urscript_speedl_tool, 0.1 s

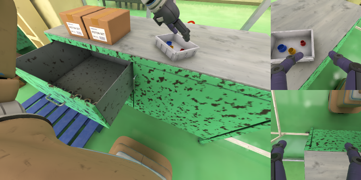R 545 16 -10, 0 100 0, -90 0 43, 126, tips 0 -74 146, 0 74 147. L 175 145 387, 72 65 25, 32 0 -95, 56, tips 0 36 146, 0 -36 147. Camera 281, 0 79 61, 100 0 0

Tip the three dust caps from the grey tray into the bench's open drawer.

speedl(in_tool([0.000, 0.000, 0.000, 0.00, 0.00, 0.00]), a=5) # right
rq_move(0) # right
set_thumb([0.000, 0.000, 0.000]) # right
set_index([0.000, 0.000, 0.000]) # right
speedl(in_tool([0.011, -0.025, 0.142, 0.06, -0.01, -0.06]), a=5) # left
rq_move(162) # left
set_thumb([0.000, 0.000, 0.000]) # left
set_index([0.000, 0.000, 0.000]) # left
